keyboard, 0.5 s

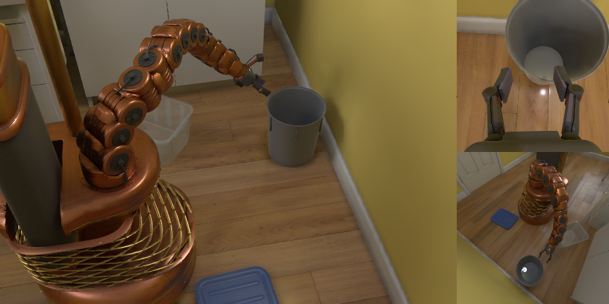R 131 1334 1591, 70 70 16, 26 -4 -97, 60. Camera 1674, -1 73 68, 100 1 0

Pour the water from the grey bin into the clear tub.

> d11 f27 w25 k3 q16 j3
